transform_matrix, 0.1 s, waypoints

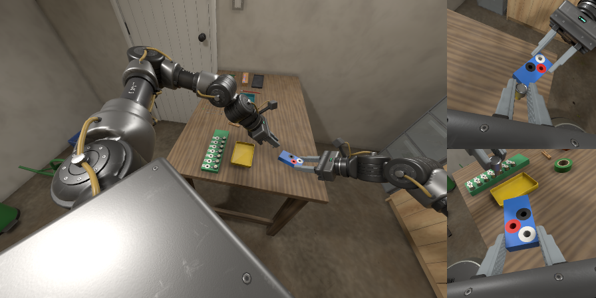R 577 103 118, -10 81 -57, 99 12 -1, 44. L 544 215 180, 48 -55 -68, -73 -68 4, 18. Camera 105 56 611, 47 47 -75, 71 -70 0
right matrix: -0.065 0.992 -0.105 0.577 0.568 0.123 0.814 0.103 0.820 -0.007 -0.572 0.118; gripper: 0.044
left matrix: 0.483 -0.731 0.483 0.544 -0.478 -0.682 -0.554 0.215 0.734 0.037 -0.678 0.180; gripper: 0.018

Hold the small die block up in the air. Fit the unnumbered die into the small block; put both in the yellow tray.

right matrix: -0.066 0.992 -0.105 0.577 0.567 0.124 0.815 0.103 0.821 -0.006 -0.570 0.118; gripper: 0.034
left matrix: 0.416 -0.744 0.523 0.549 -0.433 -0.668 -0.606 0.204 0.800 0.025 -0.600 0.179; gripper: 0.000
